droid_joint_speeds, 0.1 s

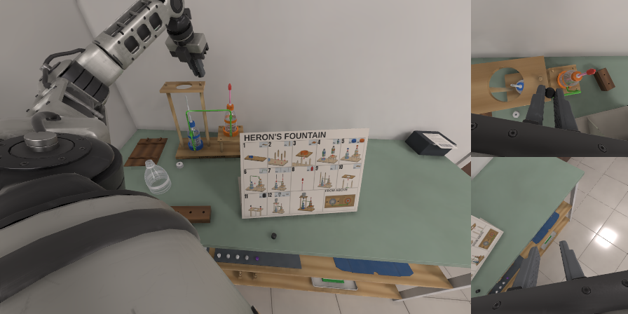R joints 70 77 -44 127 77 -90 45, 430 -319 381, 57 0 -82, 0 -100 0, 31. L joints 70 81 -43 80 72 -90 19, 456 597 381, 42 20 -88, 44 -90 1, 15. Torso joints 472. Base. Head 45 43. Camera 99 58 569, 51 51 -69, 71 -71 0

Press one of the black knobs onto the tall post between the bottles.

[0.00, 0.00, 0.00, 0.01, 0.00, 0.00, 0.00, 0.71, -0.03, -0.14, -0.05, -0.27, -0.22, 0.10, 0.15, 1.00, 0.000, 0.000, 0.000, 0.00, 0.00, 0.00]
